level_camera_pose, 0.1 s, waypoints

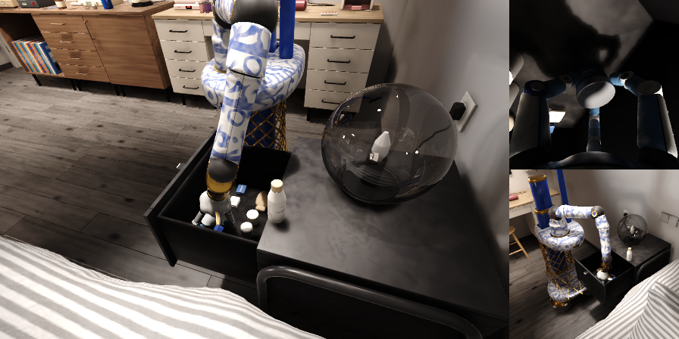R -165 631 480, -28 95 11, -90 -30 31, 54, tips 0 -34 147, 30 17 147, -32 19 147. Camera 668, -3 66 75, 100 5 0
R459658370472595511410470531054t500500500i500500500m500500500

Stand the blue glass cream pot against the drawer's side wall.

R459658370472595510409470529038t500516495i483490493m518489493
